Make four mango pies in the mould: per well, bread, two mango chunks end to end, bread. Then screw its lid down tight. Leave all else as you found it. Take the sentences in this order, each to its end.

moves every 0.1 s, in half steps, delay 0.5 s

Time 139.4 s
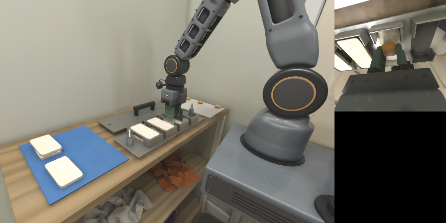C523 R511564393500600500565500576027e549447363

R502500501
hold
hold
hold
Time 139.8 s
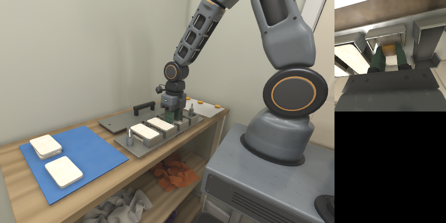C523 R511568393500600500565500576035e548448365

R500478500
R502454504
R522438521
R544440541500496500505
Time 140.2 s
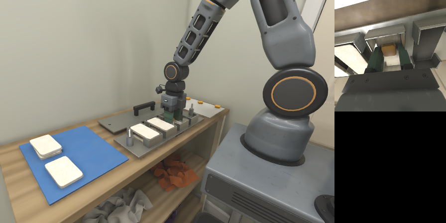C523 R511568393500600500565500576036e548448365

R566458559500494500500
R576476572500494500500
R582490577500494500500
R582494577501494498500
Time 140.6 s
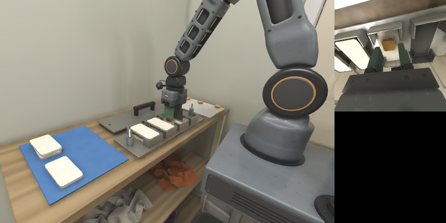C523 R512560394500600500565500576036e554445361

R582498577501494498500
R582500577501494498500
R582502577501494498500
R582502577501494498500
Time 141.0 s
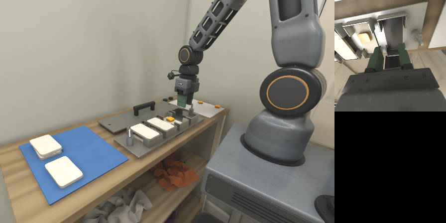C523 R527554408499600500561501579038e562443362

R582502577501494498500
R584504578501494498500
R584508578500494500500
R581512576500494500500
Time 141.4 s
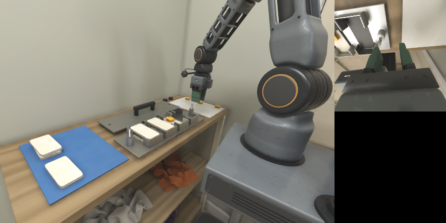C523 R544553424500600500558500582041e567444369

R576520572501494498500
R569526564501494498500
R551530548501494498500
R533528532
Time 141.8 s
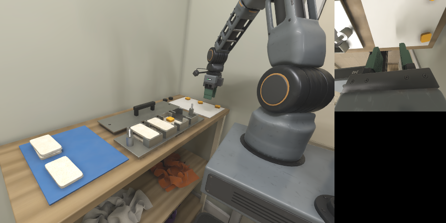C523 R561554440499600500554501584041e572448378

R515518514
hold
R500500500
hold
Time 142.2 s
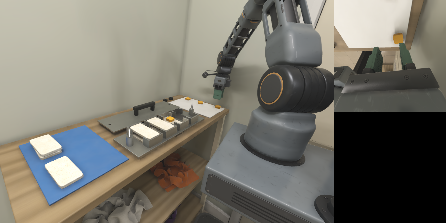C523 R575558453499600500551501586041e577454389

R499502502
R498518499500498500500
R500534497500496500500
R500544497
R500544497500498500500
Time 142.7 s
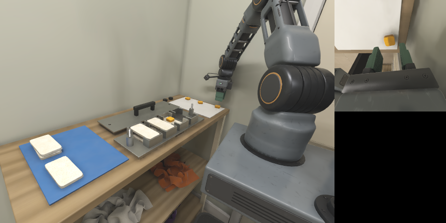C523 R577560454500600500550500586041e578456391

R500536500
R500524500
R500510500
hold
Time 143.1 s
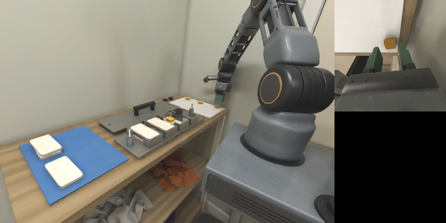C523 R577566454500600500549500587041e578458394

R500500500
R500500500500500500485
R500502500
hold
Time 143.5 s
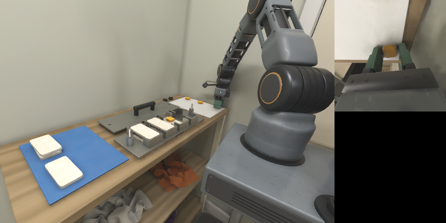C523 R577572454500600500548500588041e578461397

hold
hold
hold
hold
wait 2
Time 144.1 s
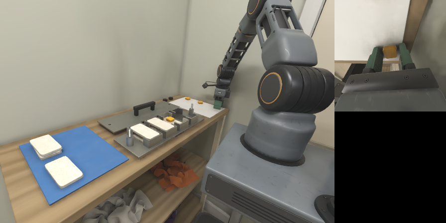C523 R577572454500600500548500588037e578461397

hold
R498476499
R494452495
R478434479500504500500
R460432457500506500500
R443442440500506500500
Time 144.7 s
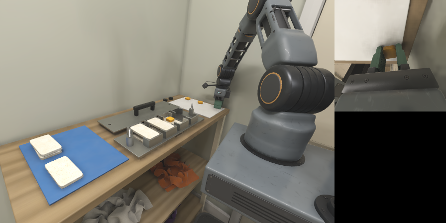C523 R577572454500600500548500588027e578461397

R431460428500506500500
R426478422499506502500
R424486421497506500500
R424492421497508500500
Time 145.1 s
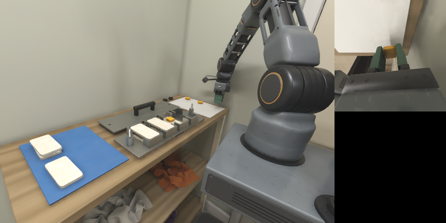C523 R573560450500600501550500586027e576453388

R424498421500508500500
R423500420500506500500
R423500420499506502500
R423502420499506502500
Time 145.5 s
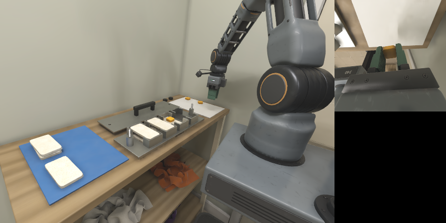C523 R558554434500600501554499584027e571446375

R423502420499506502500
R421504418499506502500
R423508420499506502500
R428514423499506502500
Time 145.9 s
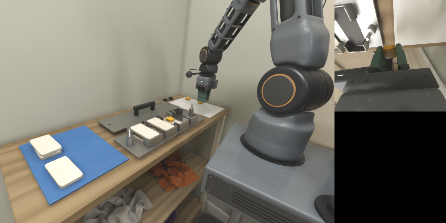C523 R542553417500600501558499581027e567443365

R433518432499506502500
R450522450497506500500
R468522466
R483514482
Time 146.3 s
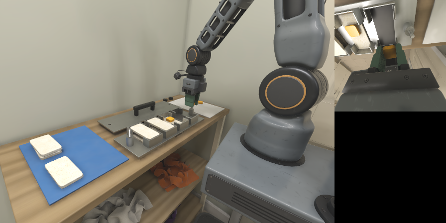C523 R527554400500600501562499579027e563441358

hold
hold
hold
R500514500
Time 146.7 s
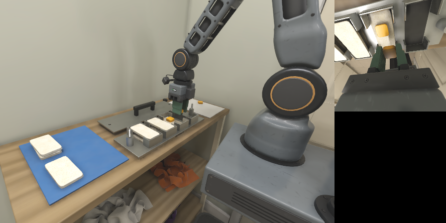C523 R516558389500600500565500576027e558443358

R500528500
R500536500
R500534500
R500528500502500501500
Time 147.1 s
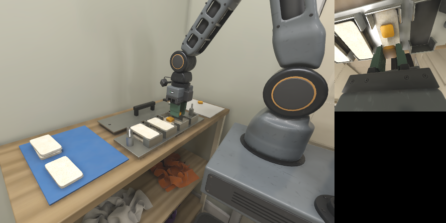C523 R515559389500600500565500576027e557443358

R500518500502500501504
R500510500
hold
hold
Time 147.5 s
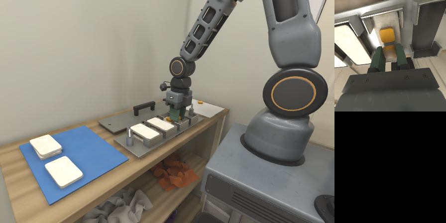C523 R515565389500600500565500576027e552445361

hold
hold
hold
hold
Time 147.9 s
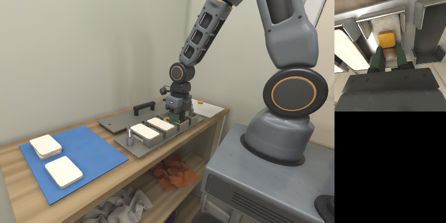C523 R515568389499600500565500576029e550446362

R500476500
R500450497
R493422492
R482414481500500500530
R457436458
R435466434
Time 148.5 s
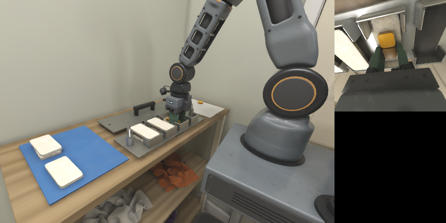C523 R515566389500600500565500576031e552446362

R422490421
R418498419498502499500
R418502419
R418502419
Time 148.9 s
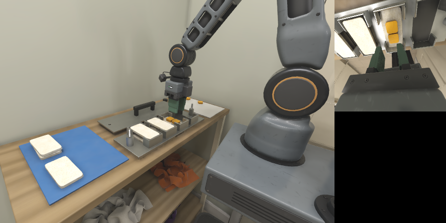C523 R511551384499600501565500576034e561441353

R421502418
R421502418
R421502418
R420502417
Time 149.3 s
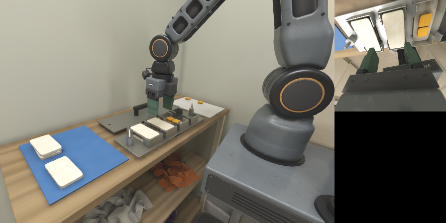C523 R495549368500600501565499576061e554443349

R420504417
R420506420
R420512420499502502500
R422516421
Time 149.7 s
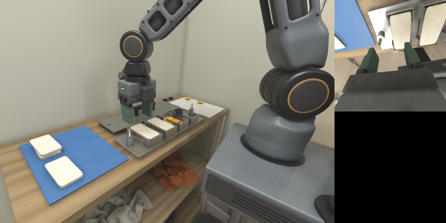C523 R478549352500600501565499576061e543447345

R426526425
R435534434
R452536451
R470532470
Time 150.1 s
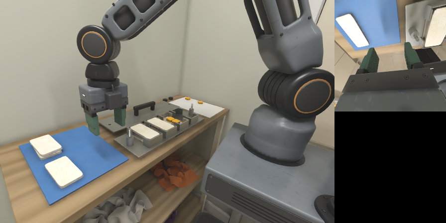C523 R462550335500600501566499575061e531454339

R486520485
R495510496
hold
hold
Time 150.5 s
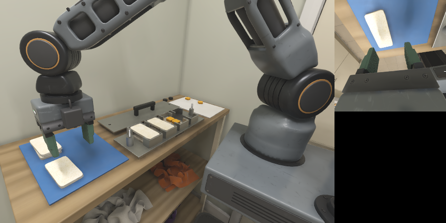C523 R448556321500600501566499575061e520464333

R491518508500496500500
R485536514500492500500
R484552515500492500500
R490554510500494500500
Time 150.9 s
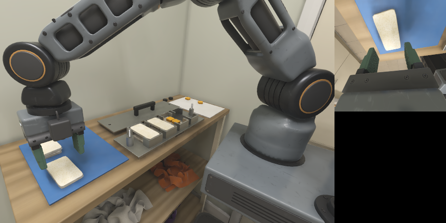C523 R447558320500600500566500575061e518467332

R496544505500496500500
R499530502
R502516501
hold
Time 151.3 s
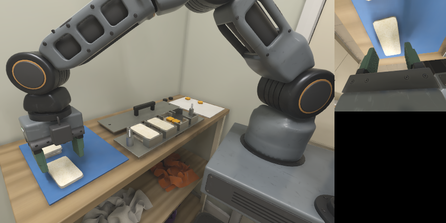C523 R444565322500600500563500578061e515471332

R500500500
R500500500500500500483
hold
hold
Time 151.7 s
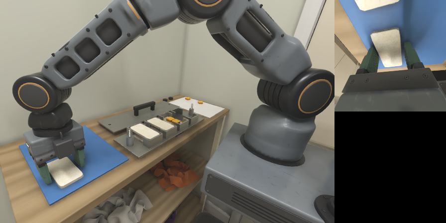C523 R444572322500600500561500579061e512475332

hold
hold
hold
hold
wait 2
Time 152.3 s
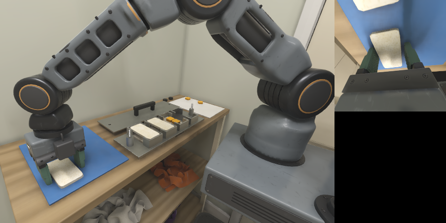C523 R444572323500600500561500579052e512475332

R502476501
R505450506
R525430526
R546428549
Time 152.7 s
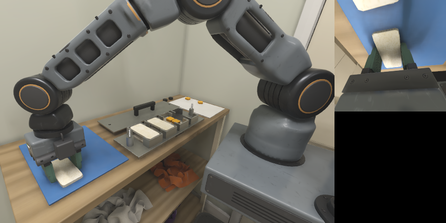C523 R444572323500600500561500579045e512475332

R564442568500502500500
R574460575
R580478580
R580486583501502498500
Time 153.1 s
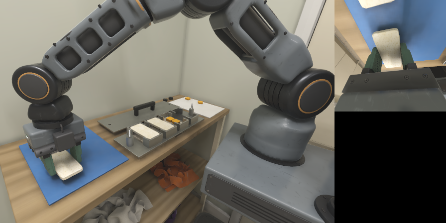C523 R446564325500600500561500579044e516469334

R582494584
R582498584
R582500584500502500500
R581498586
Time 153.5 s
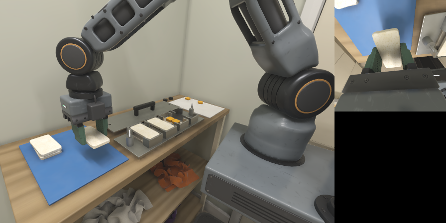C523 R461554340499600500562500578044e529455341

R581500586
R582502584
R582504584501502498500
R581506586
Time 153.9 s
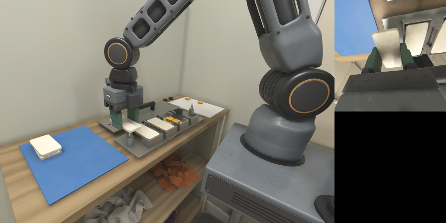C523 R478554357500600500563500577044e540448348

R578512583
R572518574
R555520556501502498500
R536520539
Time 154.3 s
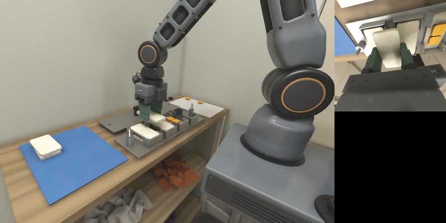C523 R495554374500600500564500577044e550444353

R517514520
hold
hold
hold
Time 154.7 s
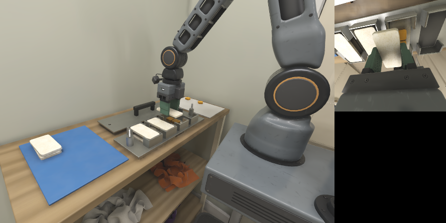C523 R510557389500600500565500576044e555444358

R499516502
R499530502
R499532502
R500522500500500500512
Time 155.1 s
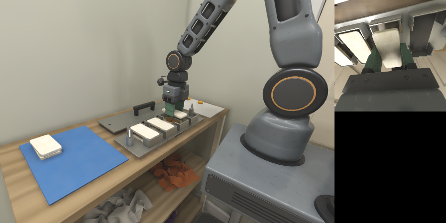C523 R512559391500600500565500576044e554444360

R502512501
R500506500
hold
hold
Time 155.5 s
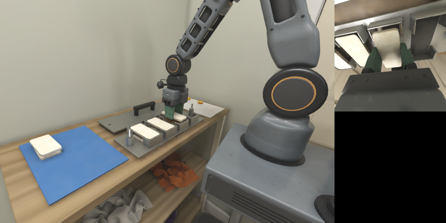C523 R512564392500600500565500576044e551446362

hold
hold
hold
R500476500
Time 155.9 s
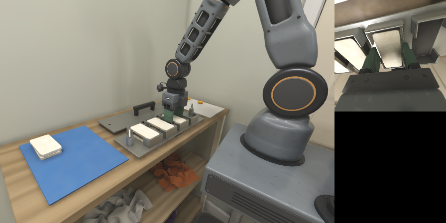C523 R512565392500600500565500576056e550447363

R497452498
R474440485502498501500
R444446468500498500505
R419462454
R410478447500498500500
R405492446
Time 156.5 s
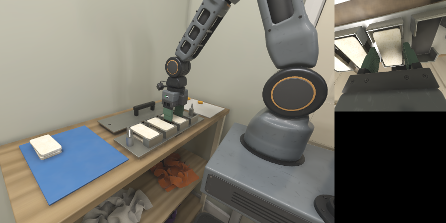C523 R512561392500600500565500576056e553445360

R404498445499498502500
R402500444
R402500444499498502500
R404502445500496500500
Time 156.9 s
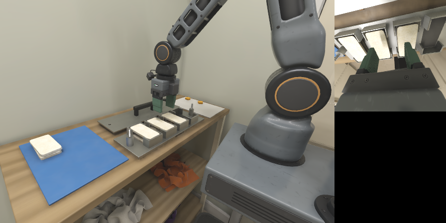C523 R497552383500600501564499577061e551444355

R404502445
R404502445
R405502444499498502500
R405504444
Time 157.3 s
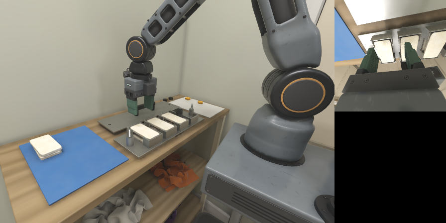C523 R477551372500600501563499578061e540449353

R404504445499498502500
R405506446
R407508448499498502500
R410514450500498500500
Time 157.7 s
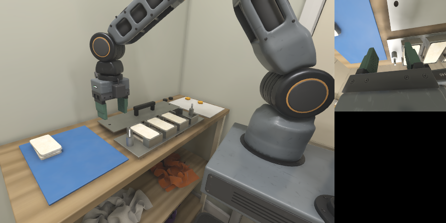C523 R456551360500600501562499579061e527458350

R418520453500498500500
R438524466499498502500
R461522478499498502500
R482512491
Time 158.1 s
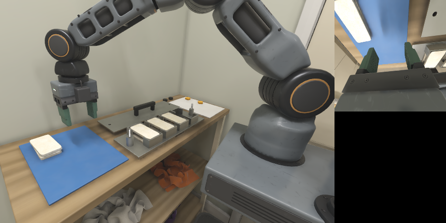C523 R436552349500600501561500579061e514471345

R492504497
hold
hold
R490518507
